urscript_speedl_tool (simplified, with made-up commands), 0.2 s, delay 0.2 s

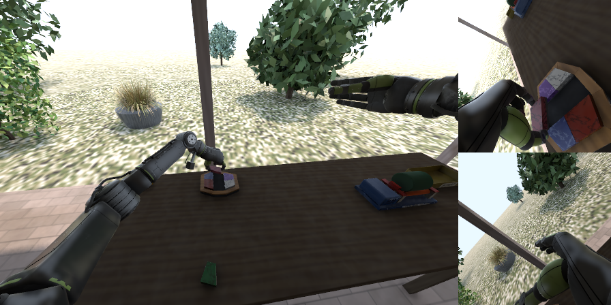R 259 86 396, -85 15 51, 52 8 85, 96, tips 15 -12 123, 21 106 124, 4 106 125, -13 107 122, -28 104 102. L -63 494 561, -2 95 30, -100 0 -7, 30, tips 15 -15 125, 15 -76 125, 7 -45 63, -10 -43 56, -22 -42 51. Base. Camera 566, 0 58 82, 100 0 0

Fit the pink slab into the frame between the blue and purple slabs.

right: speedl(in_tool([-0.003, 0.005, -0.009, 0.00, 0.00, 0.00]), a=5)
right: rq_move(0)
right: set_thumb([0.000, 0.000, 0.000])
right: set_index([0.000, 0.000, 0.000])
right: set_middle([0.000, 0.000, 0.000])
right: set_ring([0.000, 0.000, 0.000])
right: set_little([0.000, 0.000, 0.000])
left: speedl(in_tool([0.000, -0.007, -0.001, 0.00, 0.00, 0.00]), a=5)
left: rq_move(214)
left: set_thumb([0.000, 0.000, 0.000])
left: set_index([0.000, 0.000, 0.000])
left: set_middle([0.000, 0.000, 0.000])
left: set_ring([0.000, 0.000, 0.000])
left: set_little([0.000, 0.000, 0.000])
set_base([-0.001, -0.004, 0.00])
